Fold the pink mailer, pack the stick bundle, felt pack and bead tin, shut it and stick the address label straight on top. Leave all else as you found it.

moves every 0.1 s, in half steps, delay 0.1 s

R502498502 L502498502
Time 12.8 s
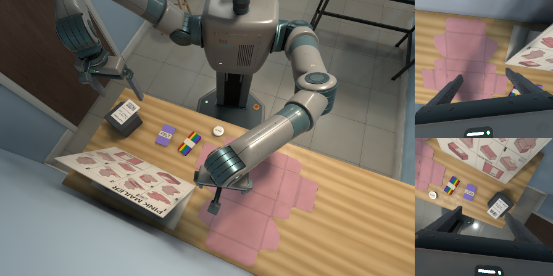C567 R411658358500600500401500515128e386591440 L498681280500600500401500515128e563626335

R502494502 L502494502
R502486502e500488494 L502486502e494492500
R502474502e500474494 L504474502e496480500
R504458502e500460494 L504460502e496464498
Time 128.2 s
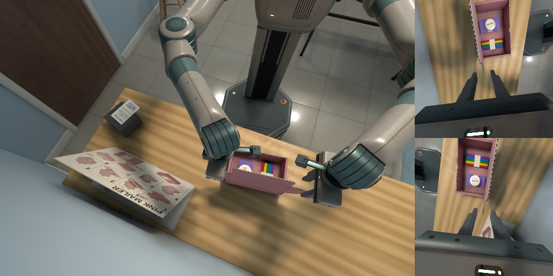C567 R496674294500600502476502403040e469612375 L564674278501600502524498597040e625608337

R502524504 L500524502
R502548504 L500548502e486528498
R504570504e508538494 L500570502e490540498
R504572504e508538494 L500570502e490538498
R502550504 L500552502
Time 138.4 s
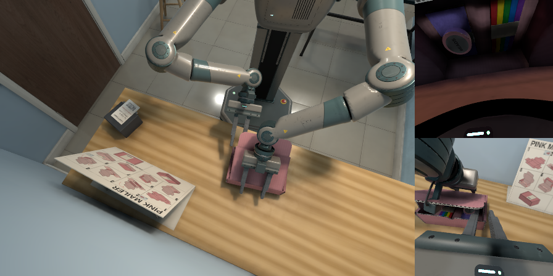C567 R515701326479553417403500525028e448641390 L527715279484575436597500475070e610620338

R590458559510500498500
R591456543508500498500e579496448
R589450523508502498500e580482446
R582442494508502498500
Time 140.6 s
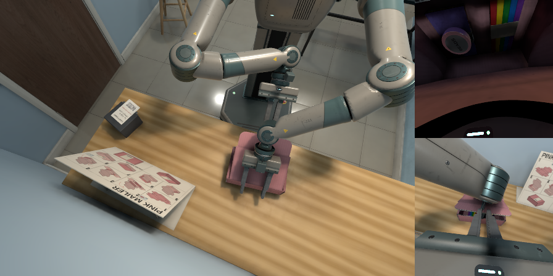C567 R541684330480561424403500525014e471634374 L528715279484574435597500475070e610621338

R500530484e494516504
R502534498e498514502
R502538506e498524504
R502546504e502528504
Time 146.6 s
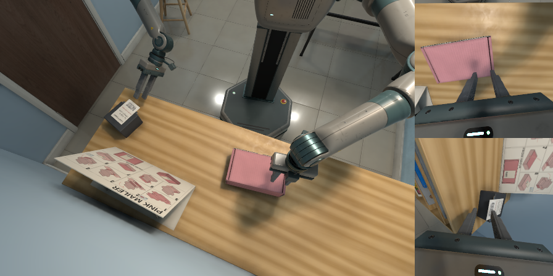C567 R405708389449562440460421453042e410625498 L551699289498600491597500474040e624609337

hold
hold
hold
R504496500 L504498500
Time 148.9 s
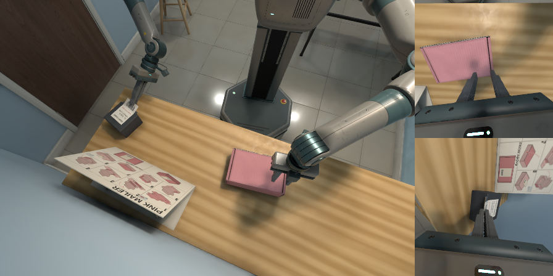C567 R398707381448561440460421454003e409625491 L552698289498600490597500474040e624609337

R496480498
R498468498
R502462502502500498500
R504438502
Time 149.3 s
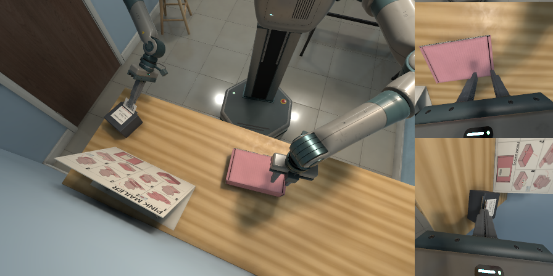C567 R397704380449562441460421453000e409625493 L551699288498600491597499475040e624609337

R504426502
R504418502
R502420502e507500524
R502442500e506502516
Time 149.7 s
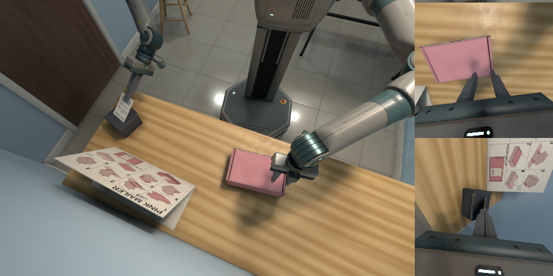C567 R398693380449562440460421453000e410624497 L551698288498600490597500475040e624609337

Re502506506
hold
hold
hold
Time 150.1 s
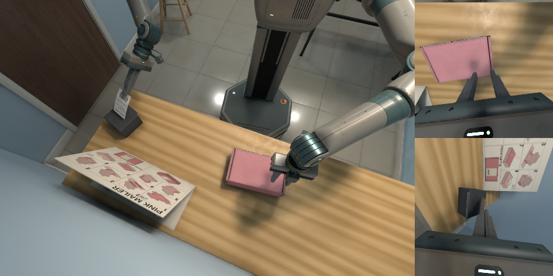C567 R398688380449562440460421453000e411624500 L551699288498600491597500475040e624609337

R502496502
R524496491
R561496470
R599498449
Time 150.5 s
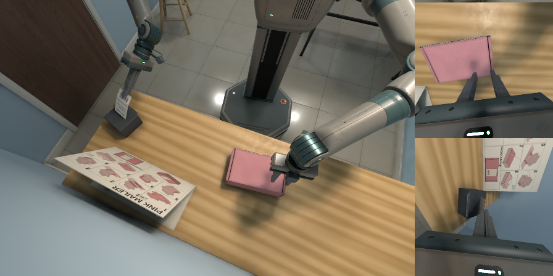C567 R399688379449562440460421453000e411624499 L551699289498600491597500475040e624609337

R618498437
R626498434500498500500
R626496434500492500500e490492356
R626496436500486500500e500492362
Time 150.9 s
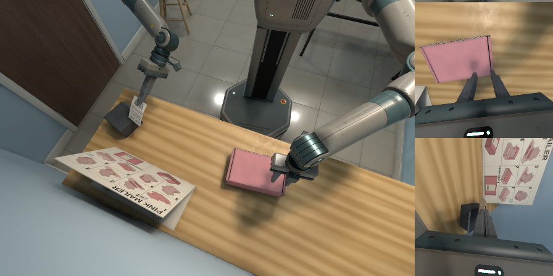C567 R418688369449562440460421453000e407624481 L551699288498600491597500475040e624609337

R624496437500484500500e506490364
R624496437500482500500
R624498435500482500500
R626498434500482500500
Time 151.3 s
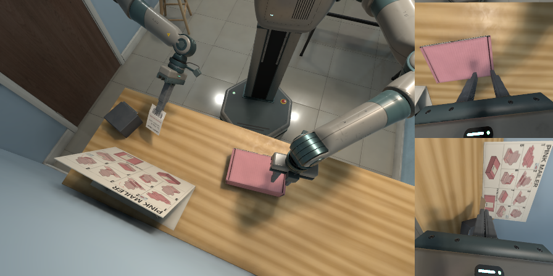C567 R439687358455561435465421450000e408622458 L551699288498600491597500475040e624609337

R626498434500482500500e538502361
R626498436500482500500e548500361
R626496436500484500500e552500365
R626496436500484500500e556498372
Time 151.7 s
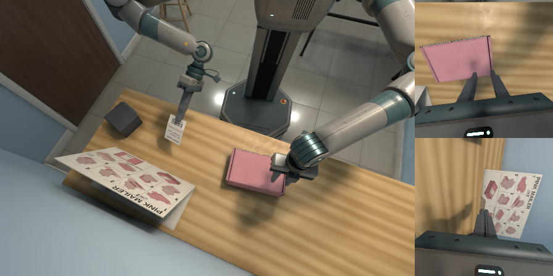C567 R459687346461561431470421446000e413623435 L551699288498600491597500475040e624609337

R626496436500482500500
R624496435500482500500
R626496436500482500500
R626498436500482500500e577504396
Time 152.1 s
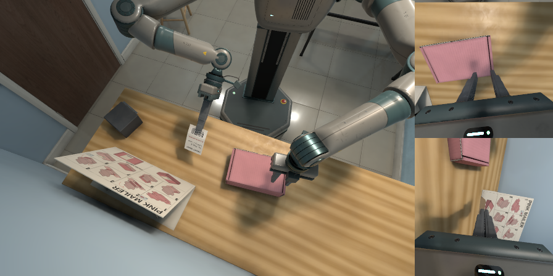C567 R480687335468562428475421444000e423623414 L551699288498600491597500475040e624609337

R626498436500482500500e583500400
R626498436500482500500e583500408
R624498437500482500500e584506416
R624498437498486498500e588508420
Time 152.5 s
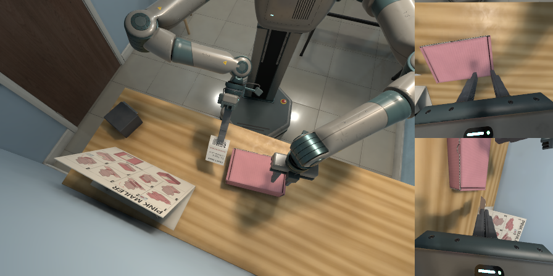C567 R501687324475562425481421441000e437623397 L551699288498600491597500475040e624609337

R624496435498490498500e596506421
R626496436e610504419
R626498436
R603496449
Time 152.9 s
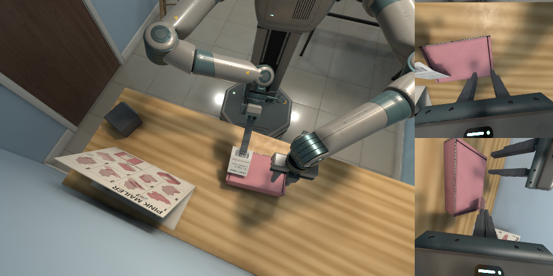C567 R521687313480562424484421441000e453624384 L551699288498600491597500475040e624609337

R565496470
hold
hold
hold
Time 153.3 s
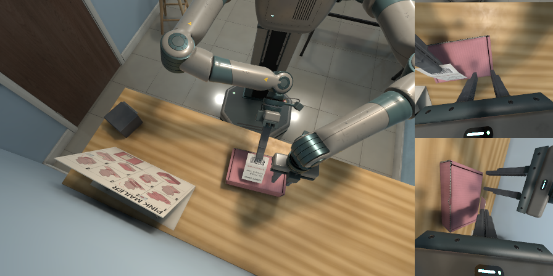C567 R532687307480562424484421441000e465625376 L552699288498600491597500475040e624609337

hold
hold
hold
hold
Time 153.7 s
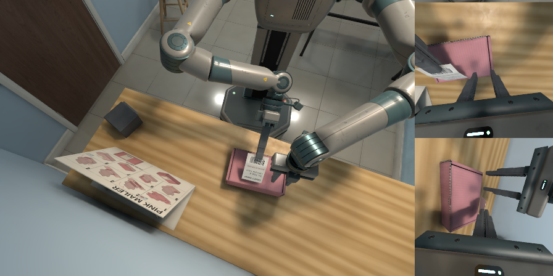C567 R532687307480562424484421441000e465625376 L552699288498600491597500475040e624609337

R498498504
hold
hold
R500500502
hold
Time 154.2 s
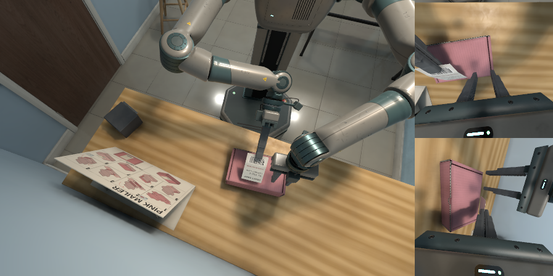C567 R532687307480561424484421441000e465625376 L552699288498600491597500475040e624609337

hold
R498510500500502502500
R496522498
R496528498
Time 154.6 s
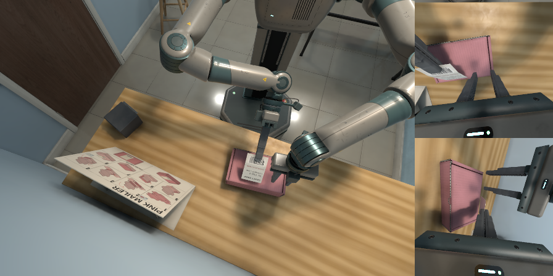C567 R531688307479561424484421441000e466626376 L552699288498600491597500475040e624609337

R498526500500502500500
R502524510
R505522520 L496498504
R507524524 L470506511502500500500
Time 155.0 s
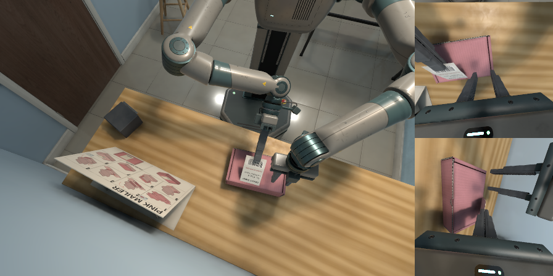C567 R531693307478562424484421441000e466629376 L552699288498600491597500475040e624609337

R507528526 L437516518
R505532522 L413524524504500500500
R503532520 L403526525504500498500e394534515
R502532516 L401526525504500498500
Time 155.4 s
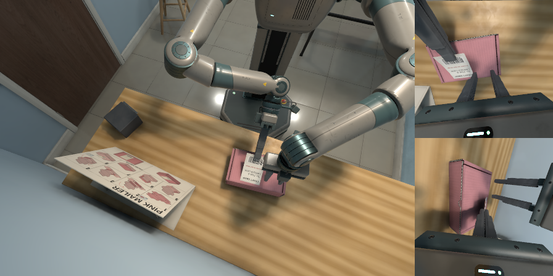C567 R532697311478561424484421441000e467633376 L544701290498600492597500475040e617612337

R504532514e506520500 L407524525504502498500
R504530510 L435530520
R504526508 L468534511
R504518506 L492536504
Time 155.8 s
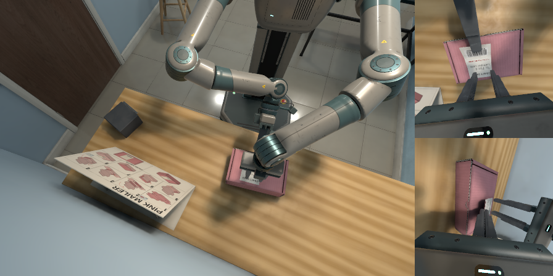C567 R532703313479561424483421441000e467636376 L528706294499600495597500474040e600617340

L500532502
L502520502
R502498502500500500514 L502512502
hold
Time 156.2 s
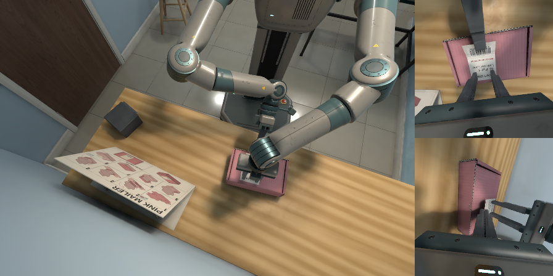C567 R533705313478561424483421441000e468638376 L527711294499600495597500474039e598621341

hold
hold
R502494504
R507478524
